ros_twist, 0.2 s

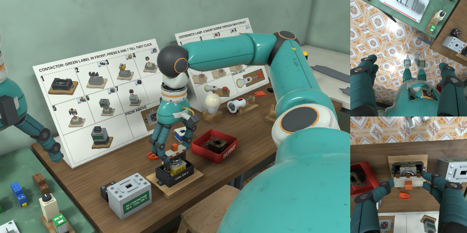R 393 -295 96, 0 0 -100, 37 93 0, 55, tips 0 -37 145, 12 35 147, -12 35 146. L 428 99 276, 0 0 -100, 0 -100 0, 126, tips 0 75 145, 12 -74 147, -12 -74 147. Base. Camera 78 290 557, 41 -77 -48, -89 -47 -1

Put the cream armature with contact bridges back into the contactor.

right_twist: {linear: {x: 0.000, y: -0.001, z: -0.009}, angular: {x: 0.00, y: 0.00, z: 0.00}}
right_gripper: {position: 0.041}
right_thumb: {thumb_x: 0.000, thumb_y: -0.057, thumb_z: 0.009}
right_index: {index_x: 0.000, index_y: 0.035, index_z: 0.005}
right_middle: {middle_x: 0.000, middle_y: 0.036, middle_z: 0.005}
left_twist: {linear: {x: 0.000, y: 0.000, z: 0.000}, angular: {x: 0.00, y: 0.00, z: 0.00}}
left_gripper: {position: 0.126}
left_thumb: {thumb_x: 0.000, thumb_y: 0.000, thumb_z: 0.000}
left_index: {index_x: 0.000, index_y: 0.000, index_z: 0.000}
left_middle: {middle_x: 0.000, middle_y: 0.000, middle_z: 0.000}
cmd_vel: {linear: {x: 0.000, y: 0.000}, angular: {z: 0.00}}
